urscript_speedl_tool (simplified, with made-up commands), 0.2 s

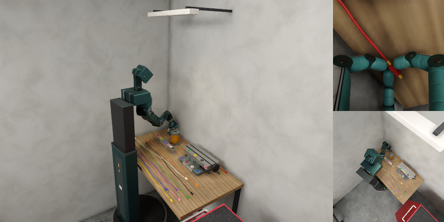R 88 1092 2035, 4 100 3, -89 3 46, 11, tips 0 -11 135, 15 9 135, -11 6 135. Base. Camera 1940, 1 37 93, 100 -2 0

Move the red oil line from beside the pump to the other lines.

speedl(in_tool([-0.004, -0.002, -0.034, 0.00, 0.00, 0.00]), a=5)
rq_move(255)
set_thumb([0.000, -0.001, 0.005])
set_index([0.000, 0.000, 0.000])
set_middle([0.000, 0.000, 0.000])
set_base([0.000, 0.000, 0.00])
